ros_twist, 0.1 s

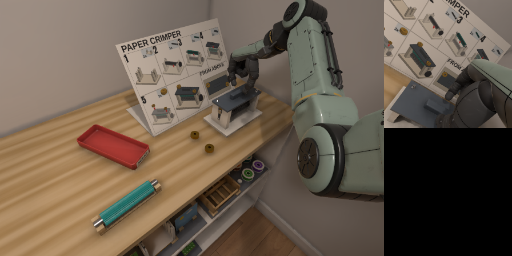R 703 -20 143, 0 0 -100, 86 52 0, 18, tips 19 30 148, 20 82 150, 8 52 90, -14 48 80. Base. Camera 123 191 513, 72 -7 -69, -8 -100 2

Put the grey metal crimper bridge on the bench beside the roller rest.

twist: {linear: {x: 0.000, y: 0.002, z: -0.063}, angular: {x: 0.00, y: 0.00, z: 0.00}}
gripper: {position: 0.016}
thumb: {thumb_x: 0.000, thumb_y: 0.000, thumb_z: 0.000}
index: {index_x: -0.003, index_y: 0.019, index_z: 0.007}
middle: {middle_x: -0.010, middle_y: -0.001, middle_z: 0.014}
ring: {ring_x: 0.000, ring_y: 0.000, ring_z: 0.010}
cmd_vel: {linear: {x: 0.000, y: 0.000}, angular: {z: 0.00}}
